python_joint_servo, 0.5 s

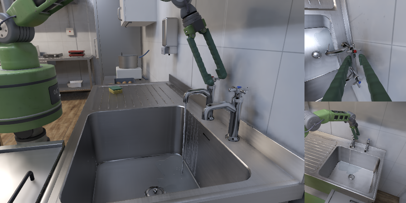R joints 23 59 51 2 45 -112, 892 -345 1092, 41 -15 -90, 91 -1 41, 32. Torso joints 100. Camera 516 -1018 1237, 17 93 -31, 98 -19 -1
arm.servo_j([0.405, 1.024, 0.882, 0.030, 0.784, -1.954])
arm.gripper.move(0.032)
torso.move(0.100)

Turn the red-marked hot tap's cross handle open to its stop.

arm.servo_j([0.418, 0.785, 1.146, 0.036, 0.761, -1.971])
arm.gripper.move(0.072)
